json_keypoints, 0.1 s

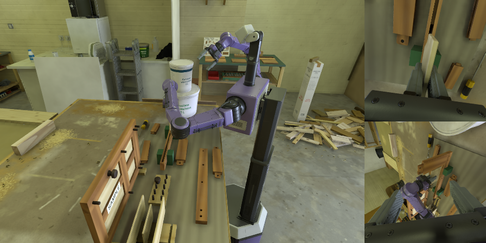R 376 -59 468, 46 59 -66, -45 -49 -75, 94. L 455 234 180, -1 1 -100, 91 41 -1, 16. Base. Camera -210 1252 866, 43 -75 -51, -87 -50 0
{"right": {"points": [320.5, -129.6, 546.9, 401.7, -31.0, 510.4, 350.6, -86.4, 424.9]}, "left": {"points": [456.6, 233.7, 299.7, 471.8, 241.7, 179.5, 438.8, 226.9, 179.8]}, "base": [0.0, 0.0, 0.000]}

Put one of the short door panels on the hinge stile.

{"right": {"points": [319.5, -128.6, 547.1, 400.7, -30.0, 510.6, 349.7, -85.5, 425.1]}, "left": {"points": [459.8, 226.6, 283.5, 468.1, 231.0, 163.5, 449.8, 222.9, 163.6]}}
